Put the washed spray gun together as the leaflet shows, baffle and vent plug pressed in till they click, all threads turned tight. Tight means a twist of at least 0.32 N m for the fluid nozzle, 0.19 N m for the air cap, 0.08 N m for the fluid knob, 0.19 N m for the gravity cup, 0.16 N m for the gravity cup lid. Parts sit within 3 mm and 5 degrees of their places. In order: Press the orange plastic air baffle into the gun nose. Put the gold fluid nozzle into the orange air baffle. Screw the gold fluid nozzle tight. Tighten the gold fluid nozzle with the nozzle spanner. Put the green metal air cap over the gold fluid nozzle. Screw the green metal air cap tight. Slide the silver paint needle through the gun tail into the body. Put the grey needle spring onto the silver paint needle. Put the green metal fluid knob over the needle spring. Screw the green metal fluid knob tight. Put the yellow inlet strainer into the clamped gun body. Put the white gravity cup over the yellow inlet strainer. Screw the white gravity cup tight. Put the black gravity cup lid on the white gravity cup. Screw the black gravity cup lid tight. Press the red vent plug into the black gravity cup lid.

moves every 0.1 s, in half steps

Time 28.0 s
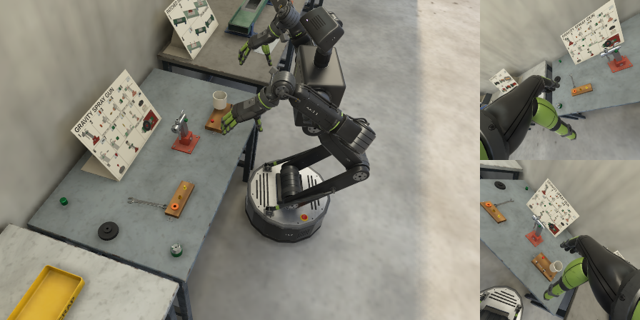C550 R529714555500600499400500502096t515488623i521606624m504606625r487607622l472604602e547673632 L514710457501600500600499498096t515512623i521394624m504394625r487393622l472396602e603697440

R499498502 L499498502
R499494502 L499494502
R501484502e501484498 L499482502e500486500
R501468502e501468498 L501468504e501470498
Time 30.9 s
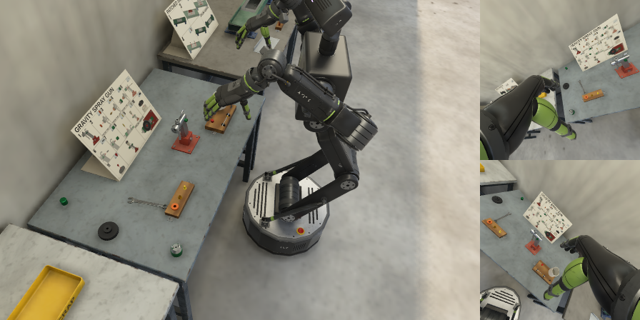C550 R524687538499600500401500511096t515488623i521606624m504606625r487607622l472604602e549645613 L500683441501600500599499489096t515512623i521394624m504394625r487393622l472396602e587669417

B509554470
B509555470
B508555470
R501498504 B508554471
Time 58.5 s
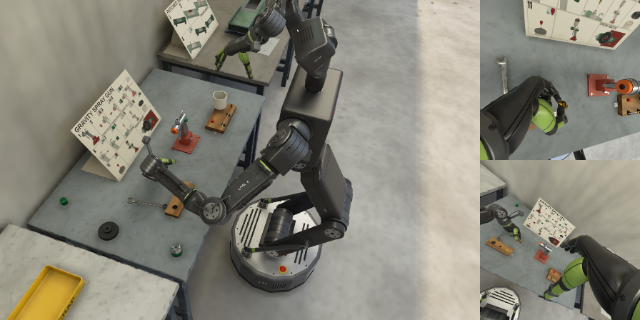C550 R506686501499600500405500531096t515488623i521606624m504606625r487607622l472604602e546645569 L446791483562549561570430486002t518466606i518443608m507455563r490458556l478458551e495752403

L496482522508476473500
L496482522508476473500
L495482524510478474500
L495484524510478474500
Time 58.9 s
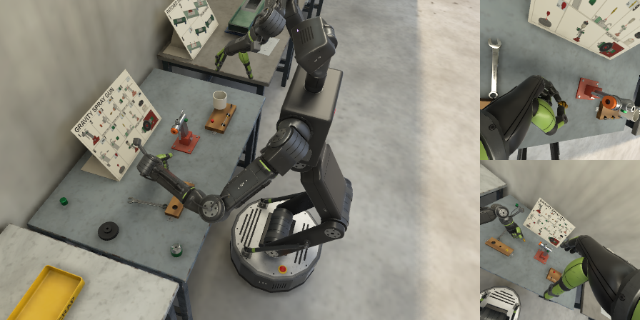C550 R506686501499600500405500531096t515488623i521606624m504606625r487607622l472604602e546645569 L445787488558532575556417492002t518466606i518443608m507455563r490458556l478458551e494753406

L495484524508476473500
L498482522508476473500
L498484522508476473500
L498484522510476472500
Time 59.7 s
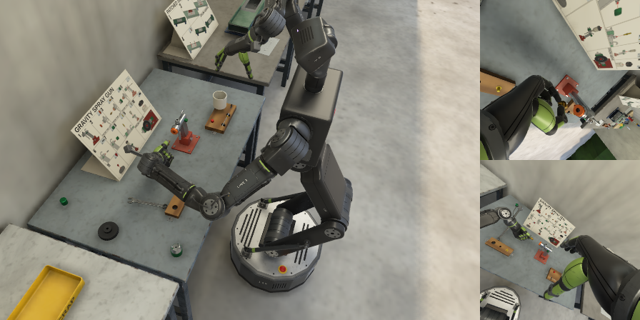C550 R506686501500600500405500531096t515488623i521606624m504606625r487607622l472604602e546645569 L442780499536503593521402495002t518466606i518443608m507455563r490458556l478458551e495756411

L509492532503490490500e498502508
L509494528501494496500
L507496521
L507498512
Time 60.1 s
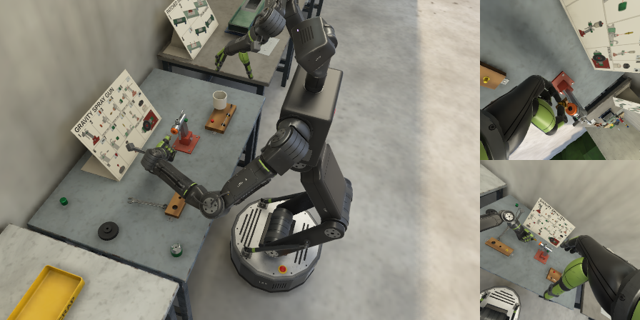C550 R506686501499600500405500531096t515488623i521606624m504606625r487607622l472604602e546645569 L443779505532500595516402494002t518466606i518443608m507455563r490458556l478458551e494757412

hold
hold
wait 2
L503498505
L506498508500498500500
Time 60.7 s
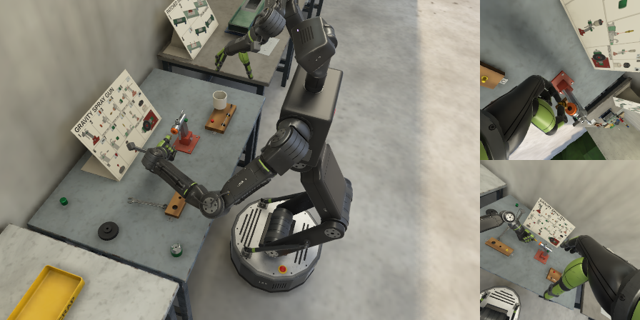C550 R506686501500600500405500531096t515488623i521606624m504606625r487607622l472604602e546645569 L443779506532500595516402494002t518466606i518443608m507455563r490458556l478458551e494757413

L507498510
L508498509498498501500
L507498510498498501500
L507498510
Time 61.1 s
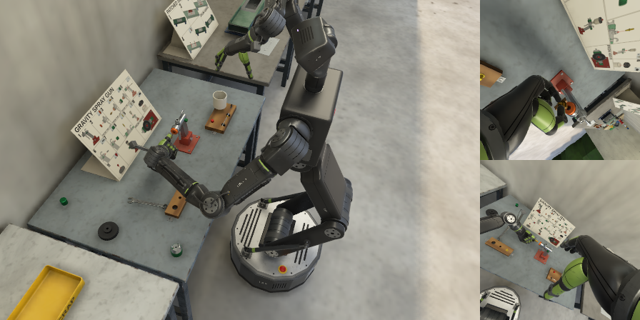C550 R506686501500600500405500531096t515488623i521606624m504606625r487607622l472604602e546645569 L444779508530501595517402496002t518466606i518443608m507455563r490458556l478458551e495757413

L507498510500496500500
L507498510
L507498510498498501500
L507498510t501488494i503513491
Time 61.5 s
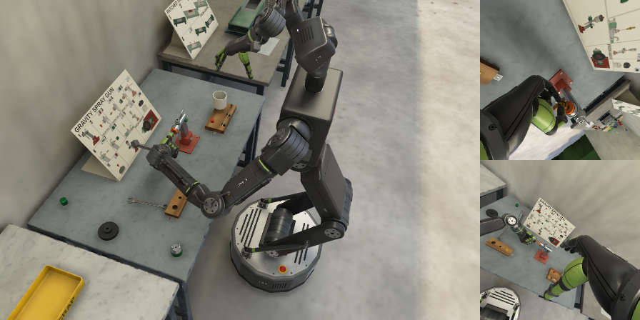C550 R506686501500600500405500531096t515488623i521606624m504606625r487607622l472604602e546645569 L445779510528502596517402497002t518466606i518443608m507455563r490458556l478458551e495758413

L505496510
L505496512
L505496512
L505498512
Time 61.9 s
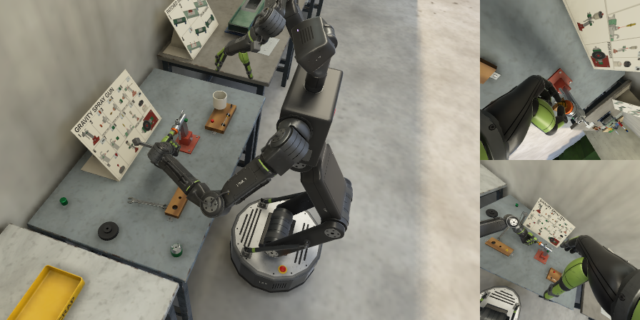C550 R506686501500600500405500531096t515488623i521606624m504606625r487607622l472604602e546645569 L446779512528502596517402497002t518466606i518443608m507455563r490458556l478458551e495758414

L505498510
L507498510
L507496512
L505498512
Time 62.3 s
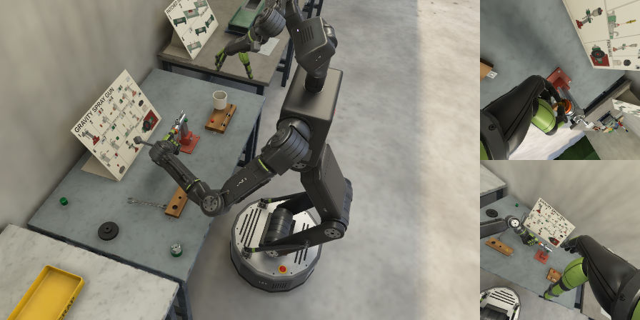C550 R506686501500600500405500531096t515488623i521606624m504606625r487607622l472604602e546645569 L447779514528502596517402497002t518466606i518443608m507455563r490458556l478458551e495759415

L502498501t500489495
hold
hold
hold
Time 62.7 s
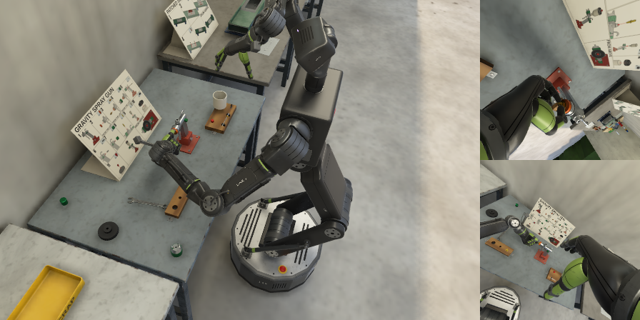C550 R506686501499600500405500531096t515488623i521606624m504606625r487607622l472604602e546645569 L447779514528502596517402497002t518466606i518443608m507455563r490458556l478458551e495759415

hold
hold
L503498503502500507500
L503500505510500538500
L504500507521500573500
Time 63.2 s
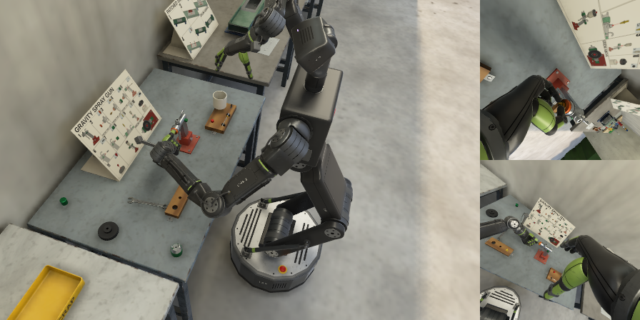C550 R506686501500600500405500531096t515488623i521606624m504606625r487607622l472604602e546645569 L447779514528502596522403495002t518466606i518443608m507455563r490458556l478458551e497760414

L504500509526502591500
L505500512525502593500
L505498512525502595500
L505498512525502593500
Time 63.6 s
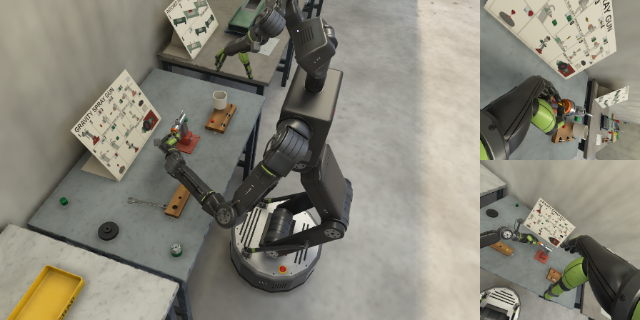C550 R506686500500600500405500531096t515488623i521606624m504606625r487607622l472604602e546645569 L446780514528501596576438478002t518466606i518443608m507455563r490458556l478458551e509769411

L505498510518500566500
L508498509508498529500
L508498509502500509500
hold
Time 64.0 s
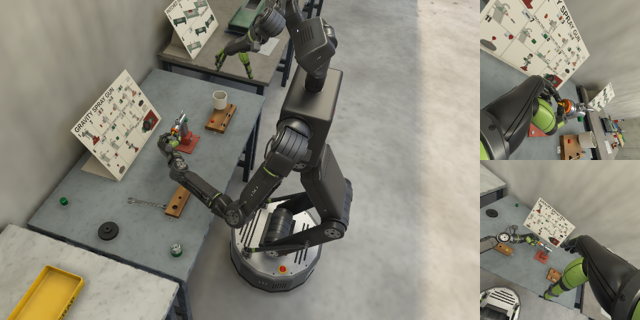C550 R506686501500600500405500531096t515488623i521606624m504606625r487607622l472604602e546645569 L446780514528502596593474474002t518466606i518443608m507455563r490458556l478458551e515775415

hold
L507498510501500498500t500490496i502512492
L507498512498500493500t500495498i501506497
L507496512491500472500t500501500i497500500
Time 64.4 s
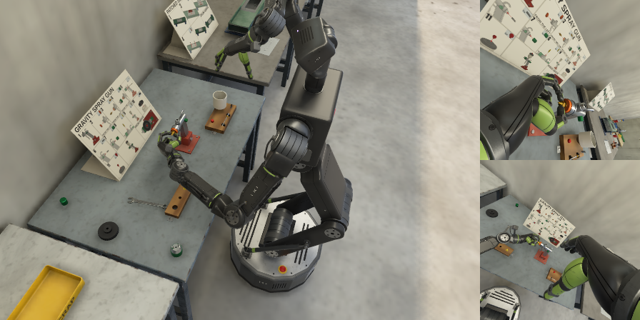C550 R506686501500600500405500531096t515488623i521606624m504606625r487607622l472604602e546645569 L446780514528501596592472474002t517466606i524443608m507455563r490458556l478458551e515775415

L507496512485500450500t501503500i494497500
L508498509482500434500t501505501i498495500
L508496507478500419500t500507503i498492501m500501504r500502502l500501501
L507496504474500409500t500507502i498491501m500502507r500502506l500502505
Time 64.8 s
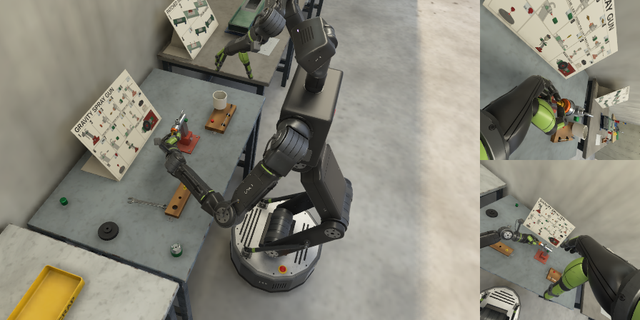C550 R506686501500600500405500531096t515488623i521606624m504606625r487607622l472604602e546645569 L447780515528501596569430480007t517468605i518438607m507455564r490458556l478459551e505766410

L507494504473498407500t501507502i499496500m500502507l500501504
L507494506471498406500t501506502m500500506l501501506
L503496503472500404500t500500501i500501500m500499504r500500502
L502494501473500405500t500496500i500504500m500499503r500500505l501501504
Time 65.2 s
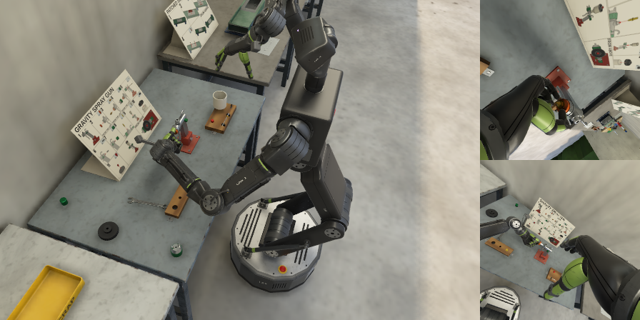C550 R506686501499600500405500531096t515488623i521606624m504606625r487607622l472604602e546645569 L447780516528502596516401497014t517475607i517434607m507457572r490460562l479461557e493758418

L504494501473500407500t500495499r500500504
L504494501472500409500t500495499i500505500
L504494501475500416500t500501500i500505500
L503494503479500423500i500505500
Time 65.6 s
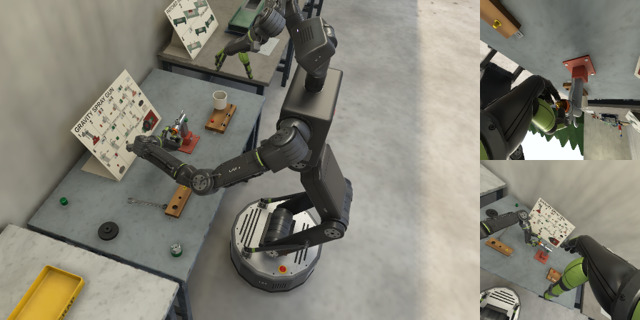C550 R506686501500600500405500531096t515488623i521606624m504606625r487607622l472604602e546645569 L447779515528502596445419518008t517471606i518439608m507456574r490460566l479461560e484750433

L503496503491500468500i501505500
L504496501508500531500t500499499i500501499
L504498499520502568500t501496498i501503498m500500499r500500499l500500499
L504498499524502584500t501495499m500500498r500500497l500500498
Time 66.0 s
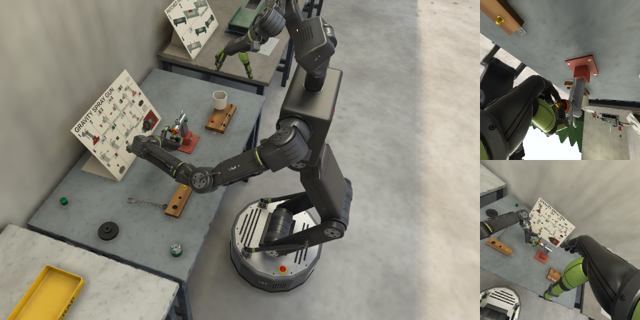C550 R506686501500600500405500531096t515488623i521606624m504606625r487607622l472604602e546645569 L447779515528502596446418518008t517472606i518441608m507456574r490460566l479461560e486751431

L502500501524502590500i500504499m500500497
L501500502525502593500t499498499l500499498
L503502503525502593500i501505498m500500498r500499499e548534441
L503502503525502593500l500499499
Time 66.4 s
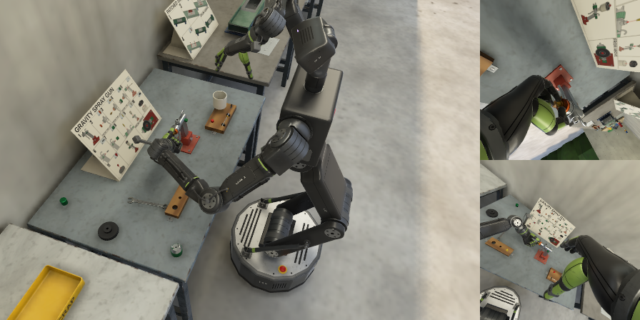C550 R506686501500600500405500531096t515488623i521606624m504606625r487607622l472604602e546645569 L447779515528502596518402497006t519469606i518441608m507456571r490459563l479460557e495759416

L503500503527502593500
L503500505527502593500
L503500505526500589500i500503498
L503500503521500577500t500499500i500501500
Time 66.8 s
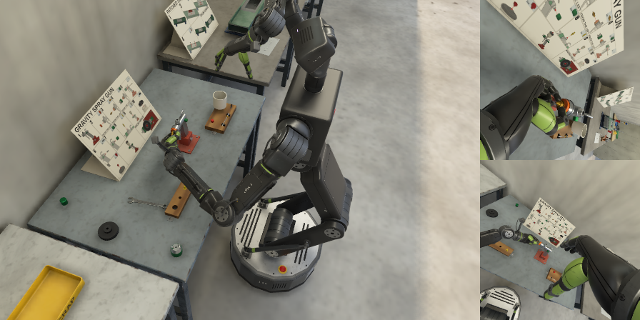C550 R506686501500600500405500531096t515488623i521606624m504606625r487607622l472604602e546645569 L446780515529501596575438478006t519469606i518441608m507456570r490459563l478460557e507768411

L501500502518500568500t500502500i500499500
L501500502513500548500t500505500i500497500e528524519
L503500503501500498500
L505500504488500455500t500500501
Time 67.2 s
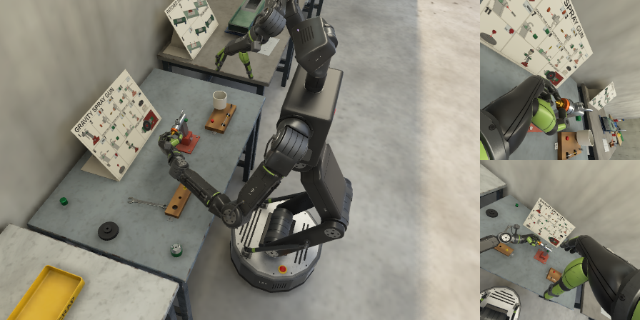C550 R506686501499600500405500531096t515488623i521606624m504606625r487607622l472604602e546645569 L447780516529501596589463474011t519473606i518437608m507456570r490459563l478460557e512772412

L504498501482498434500t500498500
L504498501477498421500
L502498501474498411500
L502496501473498407500e438452521
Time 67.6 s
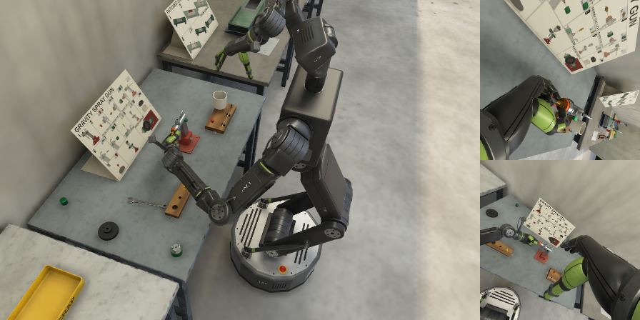C550 R506686501500600500405500531096t515488623i521606624m504606625r487607622l472604602e546645569 L447780516528501596555418485010t519471606i518437608m507456570r490459563l478460557e501762410

L504496501473498405500i500498500m500500502r500500502l500500501
L504494501473498405500t499500500m500500503
L504494501473500405500t499499500i500502499m500500504r500501503l500501503
L503494503473500407500t499496499i500506498m500500501r500501501l501501501
